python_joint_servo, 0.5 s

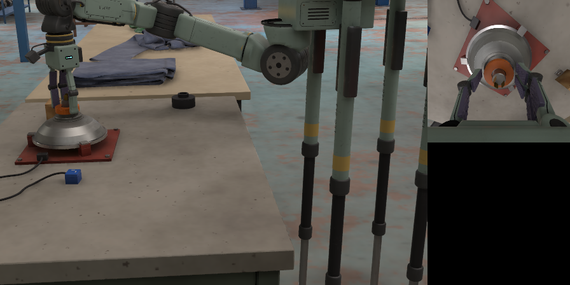R joints 31 106 -81 78 -76 102 18, 795 95 114, 0 0 -100, 51 -86 0, 67. Torso joints 560. Base. Camera 584 1474 484, -10 -94 -33, -99 11 -2
arm.servo_j([0.541, 1.842, -1.419, 1.353, -1.331, 1.773, 0.317])
arm.gripper.move(0.067)
torso.move(0.560)
base.move(0.000, 0.000, 0.000)

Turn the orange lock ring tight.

arm.servo_j([0.537, 1.829, -1.405, 1.352, -1.348, 1.785, -0.644])
